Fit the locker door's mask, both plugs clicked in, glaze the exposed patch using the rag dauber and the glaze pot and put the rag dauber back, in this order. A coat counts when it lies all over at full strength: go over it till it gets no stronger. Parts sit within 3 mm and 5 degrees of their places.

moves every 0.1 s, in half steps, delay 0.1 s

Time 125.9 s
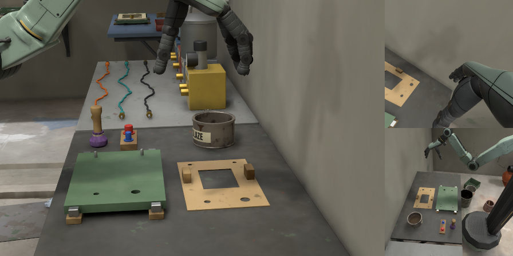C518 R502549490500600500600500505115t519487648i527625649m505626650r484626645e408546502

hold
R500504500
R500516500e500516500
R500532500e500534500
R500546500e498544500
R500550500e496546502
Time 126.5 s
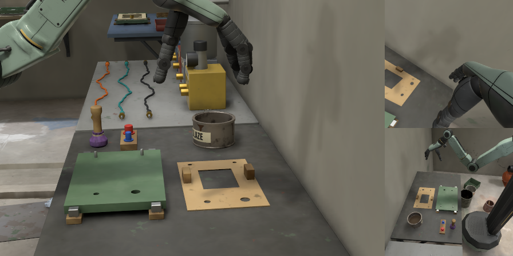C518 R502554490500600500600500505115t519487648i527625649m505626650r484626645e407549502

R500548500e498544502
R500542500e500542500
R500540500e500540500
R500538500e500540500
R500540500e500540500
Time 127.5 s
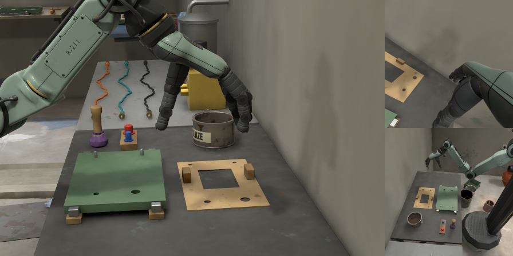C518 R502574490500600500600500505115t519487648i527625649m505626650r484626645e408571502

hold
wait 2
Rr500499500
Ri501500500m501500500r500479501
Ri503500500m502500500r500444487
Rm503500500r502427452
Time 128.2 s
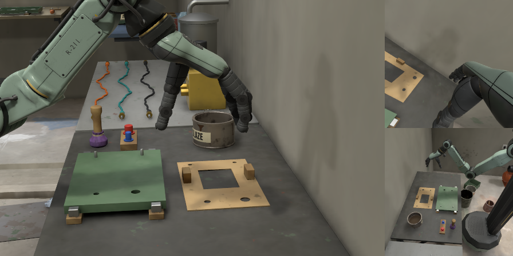C518 R502574490500600500600500505115t519487648i527625649m505626650r484621646e408571502

Rr503449440
Rr503479454
Rr501497481
Rr500499492
R502502502t500501500i500496501m500499500r500501495
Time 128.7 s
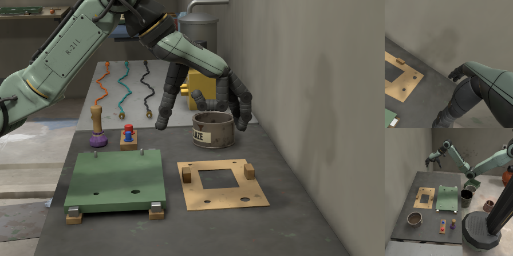C518 R502574490500600500600500505115t519487647i530625649m508626650r487548585e408571502

R509512520t500505501i500493501m500495500
R517524543t500508501i500490501m500492500
R526536567500498500500t500510501i501490500m500490500
R534544581t500510500i501490499m500489500
R535550587500498500500t500510500i500490500m500489500
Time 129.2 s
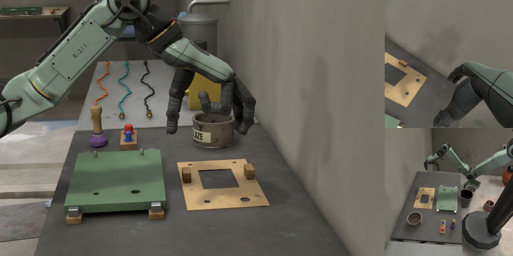C518 R505579499500600500600500505102t520495649i530614650m508618650r487549580e407572507

R535552587t500510500i500490500m500489500
R535550587500498498500t500511500i500490500m500489500
R535550587500496498500t500511500i500489500m500489500
R537550587t500511500i500489500m500489500
R537550587500498498500t500510500i500489500m500489500
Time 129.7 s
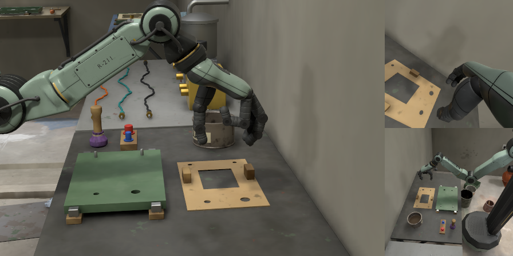C518 R516594525499600500600501508065t520513649i531596650m508599650r487549580e409571520

R535548585t500510500i500489500m500489500
R535548585500498498500t500509500i500495500m500489500
R536548581t500509500i500495500m500495500
R534546575t500503500i500496500m500495500
R524540559502498498500t500503500
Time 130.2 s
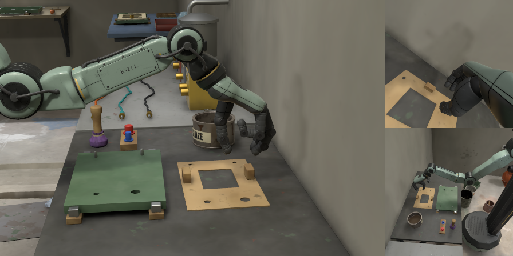C518 R525606546499600499600501509039t520526649i531584650m508584650r487549580e413568528

R517530543m500498500
R509520522t501512498i499494499m500495499r500500498
R506510508t500502500i500501500m500499500r500499500
R502506500500500498500i500501500
Rm500502500r500500501
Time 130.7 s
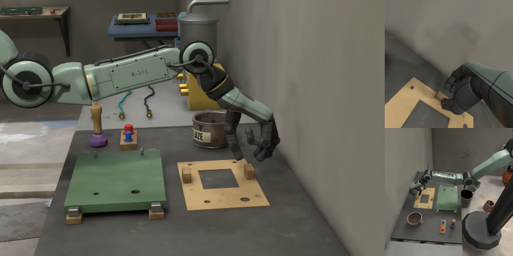C518 R529614557499600500599501510025t520535648i530578650m508579649r487549579e416564533

Rt500499500
hold
R500502500
R500516500
R498534498
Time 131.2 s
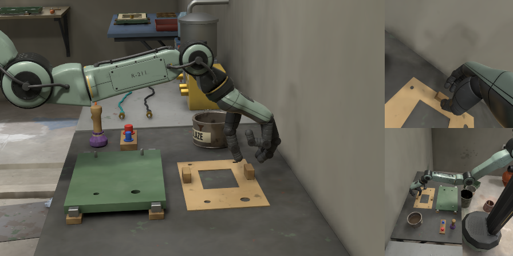C518 R530616557500600500599500510030t520531649i531581650m508581649r487548580e416564533

R498538498
R500530500
R500518500
R500510500
R500504500
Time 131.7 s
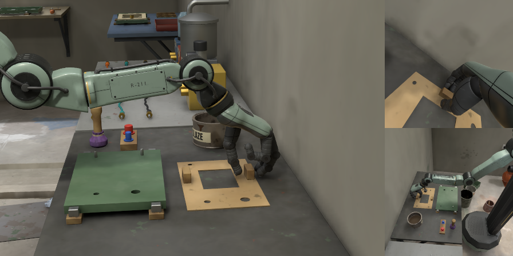C518 R529623556500600500599500510030t520531649i531581650m508581649r487548580e415565533

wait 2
Rt500503500i500497500m500498500
Rt500505500i500495500m500496500
Ri500495500m500496500
Rt500504500i500495500m500496500
Rt500503500i500495500m500496500
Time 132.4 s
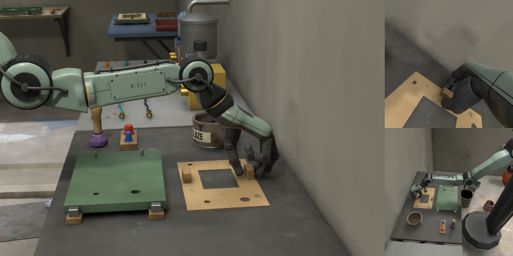C518 R529623557500600500599500510022t520535649i531576650m508578650r487548580e415565533

Rt499503500i500495500m500496500
Rt499504500i500499500m500496500
Rt500499500m500496500
Rt500501500i500498499m500501500
Rt501509497i499493498m500497498r500500498
Rt502520494i498489497m500493497r500500496
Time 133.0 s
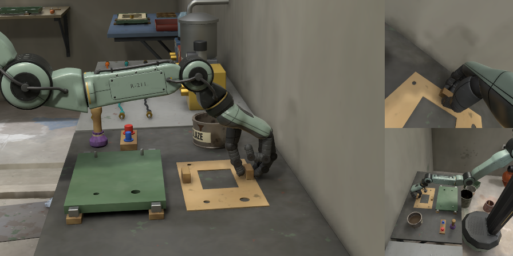C518 R529623557500600500599500510015t520538649i531572650m508573649r487549580e415565533

Rt503527490i498486495m499488495
R500500500r500500496
Ri498486495r500500497
Rr500500497
Rr500500497
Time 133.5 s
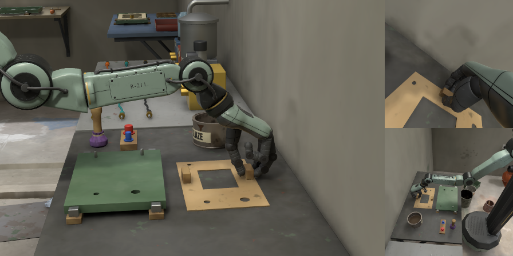C518 R529623557500600500599500510012t520540648i531571650m508572649r487549574e415565533

hold
R500488500500500502500r500501497
R502464500500500508500
R504446500498500512500r500501497
R502446500498500512500
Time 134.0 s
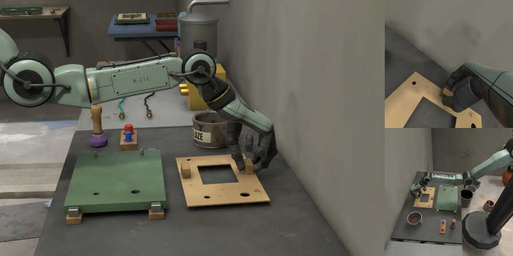C518 R530618557497600500599503510012t520540648i531571650m508572649r487550570e417564533

R500460500500500510500r500501498
R502476500
R502488500r499502499
hold
R500498500500500502500
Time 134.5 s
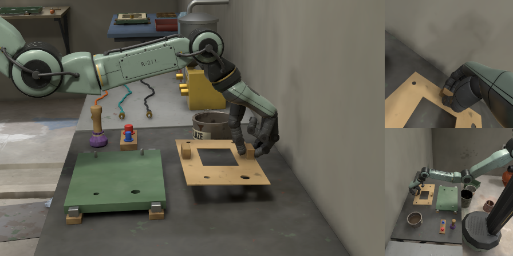C518 R530611557491600499599509510012t520540648i531571650m508572649r486552567e421559534

hold
hold
R472498497
R446496496498500498500
R426496494
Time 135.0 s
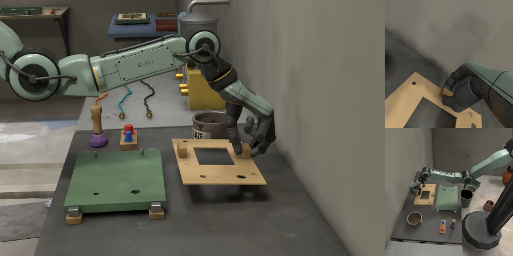C518 R526611556491600499599509510012t520540648i531571650m508572649r486552567e419561533

R420494494500502498500
R412496493
R404496493500500500500
R398496495500500500500
R396496495500502500500
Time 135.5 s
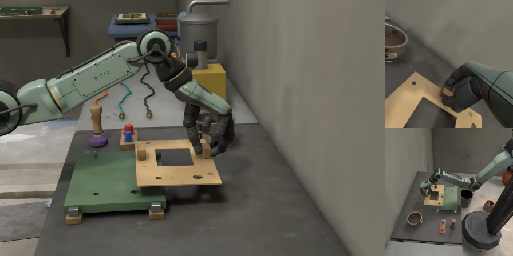C518 R502609554494600499599506509012t520540648i531571650m508572649r486552567e399578531

R398496493500502498500
R402496493
R416498494498500502500
R440502496498500502500
R462504499
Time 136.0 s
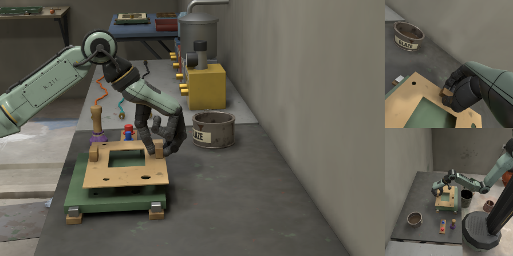C518 R477608552497600499600503508012t520540648i531571650m508572649r486552567e376589527

R480504499500500502500
R492504498
hold
R500500500
hold
hold
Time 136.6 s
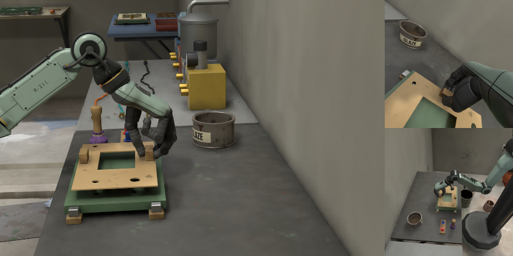C518 R473609552497600499600503508012t520540648i531571650m508572649r486552567e371590526

R500504500
R500512500
R500514500
R500514500
R500516500
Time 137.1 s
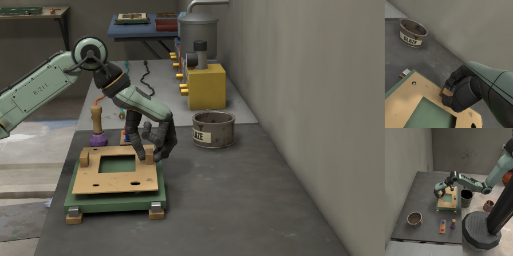C518 R474612552497600499600503508012t520540648i531571650m508572649r486552567e371590526

R500518500
R500514500500500498500
R498508500
R498504500
R500502500
